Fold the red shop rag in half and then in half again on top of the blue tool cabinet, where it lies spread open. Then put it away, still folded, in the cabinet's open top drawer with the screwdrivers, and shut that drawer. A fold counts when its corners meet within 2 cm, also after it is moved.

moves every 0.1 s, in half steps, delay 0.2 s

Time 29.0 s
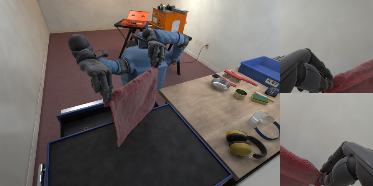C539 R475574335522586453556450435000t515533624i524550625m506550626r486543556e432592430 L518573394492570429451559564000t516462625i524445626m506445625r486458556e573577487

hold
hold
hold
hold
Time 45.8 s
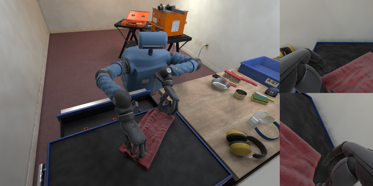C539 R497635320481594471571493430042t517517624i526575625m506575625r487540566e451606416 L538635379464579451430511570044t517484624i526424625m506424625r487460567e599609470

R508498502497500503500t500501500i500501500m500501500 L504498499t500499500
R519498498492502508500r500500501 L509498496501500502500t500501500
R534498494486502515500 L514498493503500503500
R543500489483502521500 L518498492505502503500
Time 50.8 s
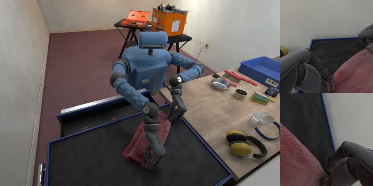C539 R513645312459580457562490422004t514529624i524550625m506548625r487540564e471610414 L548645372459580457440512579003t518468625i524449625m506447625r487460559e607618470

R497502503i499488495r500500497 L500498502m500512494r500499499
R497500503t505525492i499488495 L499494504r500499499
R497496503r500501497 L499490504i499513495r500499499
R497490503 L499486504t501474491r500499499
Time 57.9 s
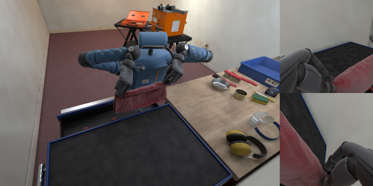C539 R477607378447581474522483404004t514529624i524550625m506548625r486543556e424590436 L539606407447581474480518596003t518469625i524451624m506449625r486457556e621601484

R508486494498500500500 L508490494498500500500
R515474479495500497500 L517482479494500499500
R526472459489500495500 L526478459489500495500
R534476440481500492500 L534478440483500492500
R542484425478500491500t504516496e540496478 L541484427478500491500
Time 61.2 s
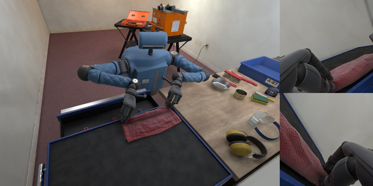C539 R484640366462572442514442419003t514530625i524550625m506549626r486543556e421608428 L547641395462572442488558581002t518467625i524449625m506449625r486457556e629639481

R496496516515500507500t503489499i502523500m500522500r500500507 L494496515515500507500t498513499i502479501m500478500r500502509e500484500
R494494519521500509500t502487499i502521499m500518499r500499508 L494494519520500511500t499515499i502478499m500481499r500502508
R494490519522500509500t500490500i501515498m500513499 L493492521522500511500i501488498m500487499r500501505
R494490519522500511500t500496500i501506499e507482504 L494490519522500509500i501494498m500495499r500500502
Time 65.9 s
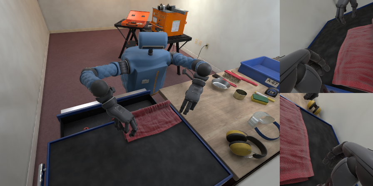C539 R486630344498597475591491460050t517514623i527580625m506580624r487540566e428609423 L563630381485599497537509592049t517486624i527420625m506420625r487460567e607613471

R497492540488530507500 L479494530506476518500
R495492540490530508500 L479494530504476517500
R495494540490532510500 L479496530502478519500
R497496540490532510500 L479496530502478519500
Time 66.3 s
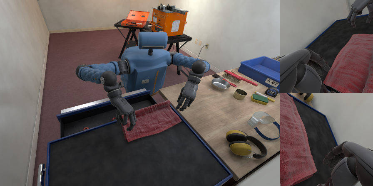C539 R485629351486594468580492441050t517513623i527580625m506580624r487540566e418608430 L557629387472596497519508598049t517486624i527420625m506420625r487460567e613614474

R497496538491532510500 L479498530502476517500
R497496538491532510500e510478502 L478498532500476516500
R497498538491530510500 L478498532498478518500
R497496538491530510500 L478498532498478518500
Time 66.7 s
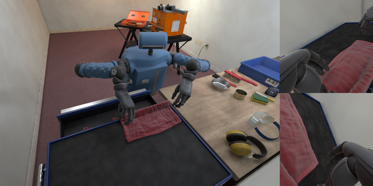C539 R483629360469589466562492422050t517513623i527580625m506580624r487540566e417604433 L551629393459591491497509600050t517486624i527420625m506420625r487460567e620615477

R498498536493532511500e526490485 L479500530498478516500e514500509
R498504536493532511500 L478504532496478516500
R498512534495530511500 L481512530494478515500
R500522527496522509500 L484524525495484513500
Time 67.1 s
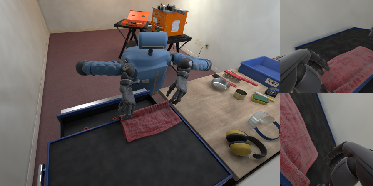C539 R482629368454584470542491410050t517513623i527580625m506580624r487540566e420602432 L546629400450585481479510597050t517486624i527420625m506420625r487460567e624616480

R500534516496514507500 L490534516498490508500
R500536508 L496536507
R501530504 L499530504
R499516504 L499516504500500502500
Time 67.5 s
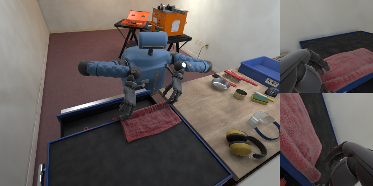C539 R481635372447581474531490406050t517513623i527580625m506580624r487540566e423601430 L543635403447581474470510595050t517486624i527420625m506420625r487460567e625619480

hold
hold
hold
hold
R501496502 L501496502
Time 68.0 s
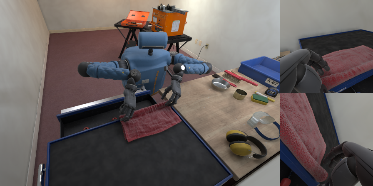C539 R481639372447581474531490406050t517513623i527580625m506580624r487540566e423603429 L543639403447581474470510595050t517486624i527420625m506420625r487460567e626622480

R502496500 L502496500
hold
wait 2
R505502505506502501500t500506500i500495500m500495500 L505504503507502504500t500494500i500505500m500505500
R507506506511504505500 L510510502513502505500
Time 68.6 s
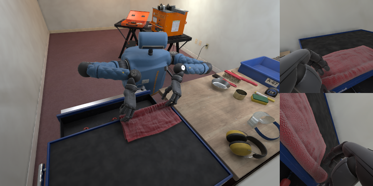C539 R481639372447581474531490406050t517513623i527580625m506580624r487540566e423603429 L543638402447581474470510595050t517486624i527420625m506420625r487460567e626622480

R509506506513504507500t500506500i500495500m500495500 L512512501515504507500i499506500m500505500e505506503
R507506506511502507500t500504500i500495500m500495500 L510510500513504507500t500496500i499506500m500505500
R505504505505502503500t500503500i500495500m500495500 L508506502507504504500t500496500i499506500m500505500
R503502505502504500500t500503500i500495500m500495500 L504502501503504503500t500496500i499506500m500505500
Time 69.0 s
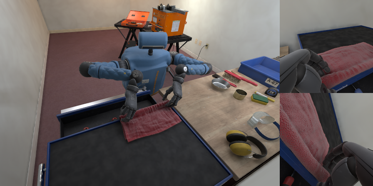C539 R482640373443580482529499404039t517519623i526575625m506575624r487540566e427601427 L545641402443580483472500596039t517481624i526426625m506425625r487460567e627623480

R501498504500506500500t500503500i500495500m500495500 L501500502500504502500t500496500i499507500m500505500
R501496504496506499500t500504500i500495500m500495500 L501498504496506499500t500495500i499507500m500505500
R501496504494506499500t500504500i500495500m500495500 L501498504496506499500t500495500i499507500m500505500
R501498504494506499500t500504500i500495500m500495500 L501498504494506499500t500495500i499507500m500505500
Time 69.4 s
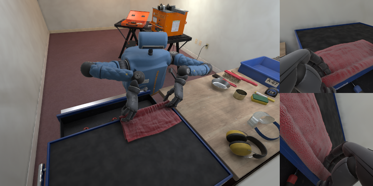C539 R483641373442580485527501404030t517522623i526569625m506569624r487540566e428601427 L545642402441580487474497597028t517477624i525433625m506431625r487460567e627624480

R501498502494506499500t500504500i500495500m500495500 L501498504492508498500t500495500i499507499m500505500
R500496502494508499500t500504500i500495500m500495500 L499496504492508498500t500495500i499507499m500505500
R499496504494506499500t500504500i500495500m500495500 L500496502494506499500t500495500i499507500m500505500
R501498504496504499500t500504500i499495500m500495500 L501498502496506499500t500494500m500505500
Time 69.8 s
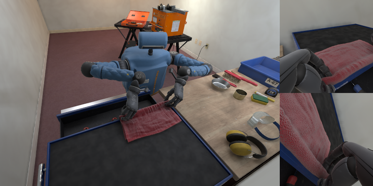C539 R483641373443580484521496402018t517527624i525562625m506562624r487540566e429601426 L546642402441580486480502598013t517471624i524443625m506438625r487460567e629626481

Rt500505500i499495500m500495500 Lt500494500i499507499m500505500
Rt500505500i499494500m500495500 Lt500493499m500506499
Rt500505500i499494500m500495500 Lt500491499m500506499
Rt500505500i499493499m500495500 Lt501496499i500503499m500506500
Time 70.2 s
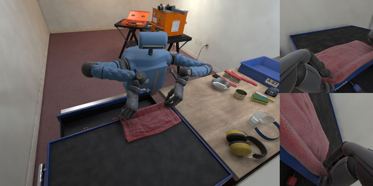C539 R483641373443580484519494402009t517532624i524557625m506557625r487540566e430601426 L546642402441580486484505599006t517467625i524447626m506443625r487460567e629626481

Rt500506500i499493499m500495500 Lm500506500
Rt500504499m500494499 Lm500507499
Rt501511497i499493498m500495498 Lt502487497i500505498m500504497
Rt502520493i499489496m500491495r500500497 Lt502479494i499509497m500507495r500500498
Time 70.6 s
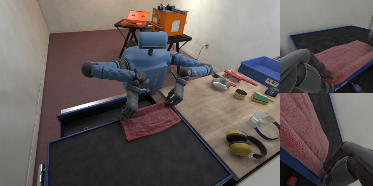C539 R483641373443580484519494402003t517533625i524553626m506552626r487540566e430601426 L546642402441580486484505599004t516468625i524449625m506447626r487460567e629626481

R500494502t503527491i499487495m500489494 L499496504t503472491i499512496m500510494r500500497
R502490499500496500500r500500497 L500486500497496497500i499512495
R506480493498492500500r500500497e499492504 L503472495491492496500r500500497
R508456483489494495500r500500497e503484507 L506452483485494493500t504473491m500510495r500500497
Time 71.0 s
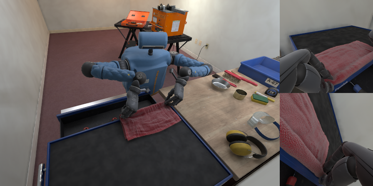C539 R483641373443580484519494402001t516533625i524551625m506550625r487540564e430601426 L546642402441580486483505598001t515466625i524449625m506448625r487460564e629625481

R511434472480498489500r500500497 L511434472478498489500r500500497
R515420460474500488500r500500497 L513422460476500488500i499513495r500500497
R517414453474500488500 L517416453476500490500t504473490r500500497e478466491
R520414449474500488500r500501498 L520414449474500490500e477464493
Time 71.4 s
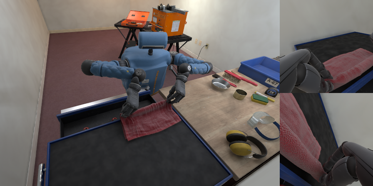C539 R485631367448581474522483404001t516534625i524552625m506551625r487541560e430597428 L547631396448581474481519596000t516466625i524449625m506449625r487460561e626619480

R521418445474500490500r500501498 L523416446474500490500r500499498
R525424438474500490500 L527424438474498488500
R528434431476500488500r500501499e544490488 L528434431474498488500r500499499
R533450421476500490500e551496483 L532450423476500490500r500499499
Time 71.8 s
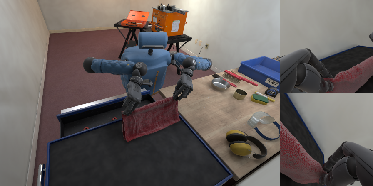C539 R489614356454579460519465408001t516534625i524552625m506551626r487541558e434594427 L551614385453579461483536592000t516465625i524448625m506449625r487460558e622613479

R536466416476498490500r500501499e558500479 L538466416478500491500r500499499
R540482417478498491500 L540482417478500491500i499515494r500499499
R536494426478500491500 L536496426479498491500
R525506452479500491500 L525506452479498493500r500499500
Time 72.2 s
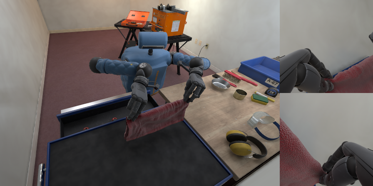C539 R497603335461574445515447417001t516534625i524552625m506551626r486543556e447593423 L560603364461574446487554583000t516465625i524448625m506449625r487458557e610611473

R510512484481498492500 L510512484481500494500
R492520525487498495500 L492522525487500495500
R477530556493500496500 L474530558e553526518
R467538572 L469540573498500500500e555534521
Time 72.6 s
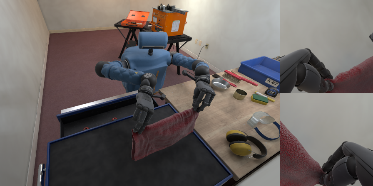C539 R501605326465568435512435425001t515534625i524552625m506551626r486543556e448597421 L564605355465568436491566575000t516465625i524447626m506448625r486457557e611616472

R466548574e443514514 L466548576e545544517
R467558570e450518511 L469558571e538550515
R470562567e455524508 L472562567m500511494e530552513
R471564565503500503500e461526508 L473564564502500500500e524552512
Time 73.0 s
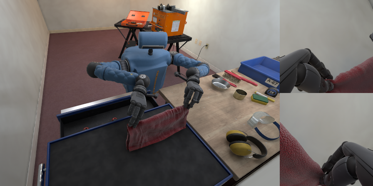C539 R495615341466567434511433427001t515534625i524552625m506551626r486543556e434601424 L557615370466567434491568573000t516465625i524447626m506448625r486457557e622625476

R472566561505500503500e468528507 L473566562504500501500e518550510
R474566558507502504500e472526504 L474564558505500503500e512546509
R475562554509502504500e479524503 L478560552507500504500
R479552548509500504500e480518506 L479552546509502504500
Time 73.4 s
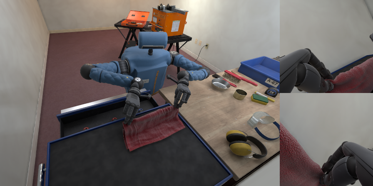C539 R488629355466568435512434426001t515534625i524552625m506551626r486543556e425606426 L551630384465568435490566574000t516465625i524447626m506448625r486457557e626636479

R482542541509500504500 L482540541509502504500
R487526532507502504500 L488526532508500502500
R493516523 L493516523506500501500
R497506514504500501500 L495506513
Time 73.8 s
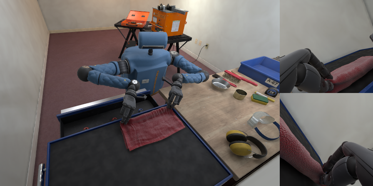C539 R484641364463570439514440422001t516534625i524551625m506551626r486543556e420610428 L546641393463570440488561578000t516465625i524447626m506449625r486457557e627641480

L499500506
hold
hold
hold
